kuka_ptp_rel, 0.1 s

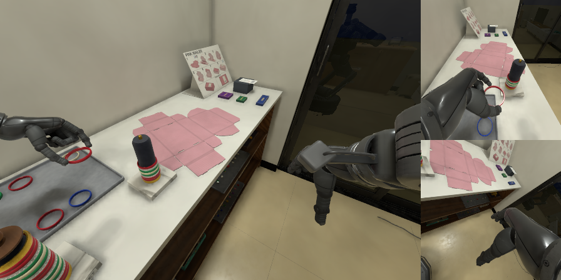R joints 98 55 -53 139 78 -108 75, 392 -194 978, 0 0 -100, 100 0 0, 96, tips 15 -12 123, 21 106 124, 4 106 125, -13 107 122, -28 104 102. L joints 87 74 -58 86 119 -72 7, 517 351 974, -17 -57 -80, -96 28 0, 36, tips 15 -11 125, 15 -82 126, 6 -44 68, -10 -41 61, -21 -40 55. Torso joints 171. Base. Camera 177 1 1266, 80 0 -60, 0 -100 0

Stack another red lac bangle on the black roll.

L: PTP_REL {A1 1.84, A2 -2.23, A3 -0.59, A4 1.05, A5 -1.86, A6 0.48, A7 3.68}
L: GRIP(22.0)
